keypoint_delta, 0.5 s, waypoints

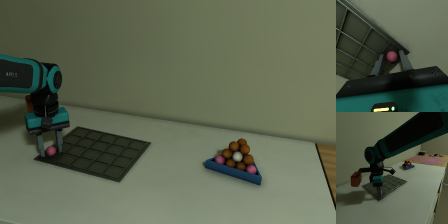R -323 534 849, 0 100 0, -85 0 -53, 39. Camera 558, 2 42 91, 100 -5 0

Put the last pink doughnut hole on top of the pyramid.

R500500500493499496507499505
